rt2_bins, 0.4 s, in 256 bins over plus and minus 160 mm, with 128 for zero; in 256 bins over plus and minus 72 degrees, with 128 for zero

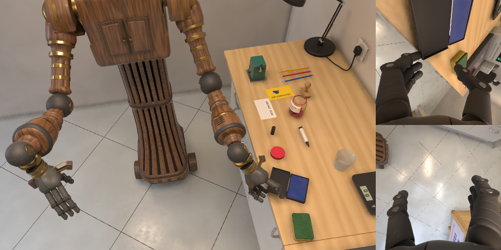R 692 -249 215, 18 31 -93, 95 19 25, 126, tips 0 -75 145, 23 74 147, 0 74 147, -23 74 147. L 721 468 41, 44 50 -74, 43 61 67, 67, tips 0 43 145, 23 -41 147, 0 -42 146, -23 -41 147. Camera 1206 167 1165, -62 2 -79, 12 99 -7

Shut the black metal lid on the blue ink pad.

0 128 128 128 128 128 128 0 128 128 128 128 128 128 128 128 128 128 128 128 129 132 135 128 128 128 121 128 128 128 128 128 128 128 128 128 128 128 128
